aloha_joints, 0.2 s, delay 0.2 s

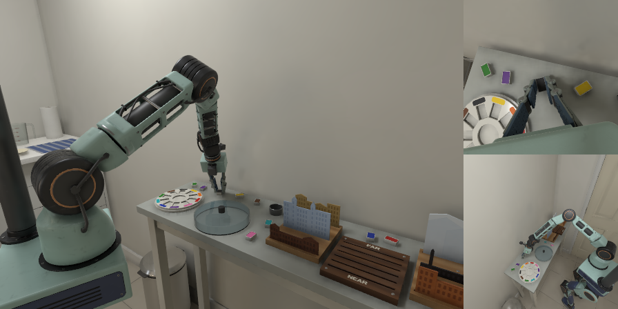R joints -11 57 38 89 122 -25 26, 556 419 31, 28 34 -90, 77 -63 0, 22. Torso joints 366. Base. Camera 59 -591 504, 47 84 -28, 87 -50 -4
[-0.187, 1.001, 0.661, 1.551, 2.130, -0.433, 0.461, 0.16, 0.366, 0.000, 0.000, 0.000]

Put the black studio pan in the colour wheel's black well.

[-0.187, 0.987, 0.665, 1.556, 2.136, -0.441, 0.470, 0.11, 0.366, 0.000, 0.000, 0.000]
